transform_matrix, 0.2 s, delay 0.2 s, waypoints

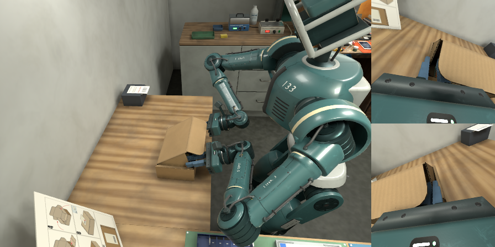R 416 -107 95, 95 -9 -31, -12 -99 -9, 2. L 420 91 98, 94 -2 -33, 1 -100 10, 18. Base. Camera 357 690 798, 9 -76 -65, -100 -9 -4
right matrix: 0.303 -0.121 0.945 0.416 -0.125 -0.988 -0.087 -0.107 0.945 -0.092 -0.315 0.095; gripper: 0.002
left matrix: 0.335 0.013 0.942 0.420 0.094 -0.995 -0.020 0.091 0.938 0.095 -0.335 0.098; gripper: 0.018
base: 0.000 0.000 0.000

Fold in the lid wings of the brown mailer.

right matrix: 0.308 -0.127 0.943 0.416 -0.125 -0.988 -0.092 -0.108 0.943 -0.090 -0.320 0.094; gripper: 0.000
left matrix: 0.414 -0.013 0.910 0.397 0.110 -0.992 -0.064 0.129 0.904 0.127 -0.409 0.108
